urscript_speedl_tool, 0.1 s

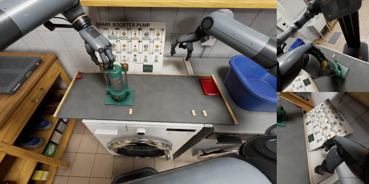R 228 382 559, 1 100 0, -74 1 68, 67, tips 16 5 124, 27 88 125, 6 89 125, -13 41 67. L -150 309 392, -1 100 -1, -86 0 51, 34, tips 17 -22 124, 26 -71 125, 6 -72 124, -13 -40 66. Base. Head -12 52. Camera 547, 0 78 62, 100 0 0

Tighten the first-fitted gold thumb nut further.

speedl(in_tool([0.000, 0.000, 0.000, 0.00, 0.00, 0.00]), a=5) # right
rq_move(74) # right
set_thumb([0.000, 0.000, 0.000]) # right
set_index([0.000, 0.000, 0.000]) # right
set_middle([0.000, 0.000, 0.000]) # right
set_ring([0.000, 0.000, 0.000]) # right
speedl(in_tool([0.003, -0.003, 0.001, 0.00, 0.02, -1.69]), a=5) # left
rq_move(167) # left
set_thumb([0.000, 0.000, 0.000]) # left
set_index([0.000, 0.000, 0.000]) # left
set_middle([0.000, 0.000, 0.000]) # left
set_ring([0.000, 0.000, 0.000]) # left
set_base([0.000, 0.000, 0.00])
set_head([0.00, 0.00])
